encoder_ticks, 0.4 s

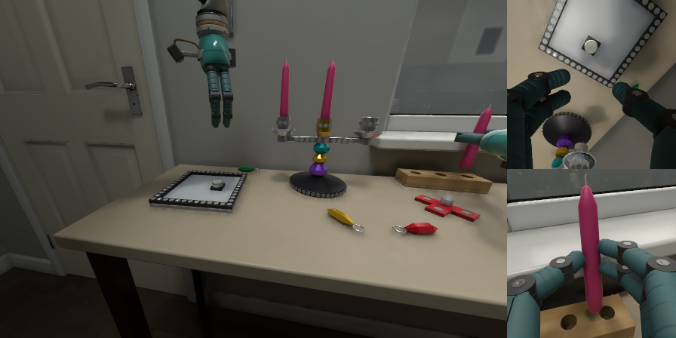R joints 107 78 -122 103 -20 -70 -129, 674 -423 132, 96 -28 -5, -29 -96 -1, 11, tips 0 -14 144, 12 13 146, -12 14 146. L joints 133 58 -105 85 -65 77 78, 570 161 174, 0 0 -100, 87 50 0, 41, tips 0 29 146, 12 -28 146, -12 -28 147. Torso joints 395. Base. Head 10 20. Camera 189 16 202, 93 16 -34, 17 -98 0
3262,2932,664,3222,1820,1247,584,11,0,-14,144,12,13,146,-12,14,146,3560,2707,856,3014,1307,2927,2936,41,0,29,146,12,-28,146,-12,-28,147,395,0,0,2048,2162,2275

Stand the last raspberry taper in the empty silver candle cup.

3365,2973,657,3361,1822,1291,498,0,0,5,135,12,-2,140,-12,-1,140,3558,2706,855,3013,1307,2926,2936,41,0,30,146,12,-29,146,-12,-29,147,396,0,0,2048,2161,2275
